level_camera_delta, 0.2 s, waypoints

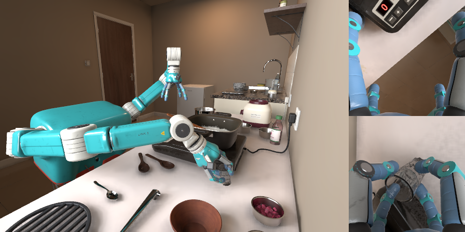R 162 316 483, 68 74 5, -57 48 67, 33, tips 0 -23 123, 23 0 122, 0 23 122, -23 0 122. L -3 132 896, 0 100 0, -51 0 -86, 126, tips 0 73 123, 73 0 123, 0 -73 123, -73 0 123. Camera 360, 0 25 97, 100 0 0

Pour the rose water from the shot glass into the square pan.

R500498500500500500485t500504499i490503496m504490496r507504497
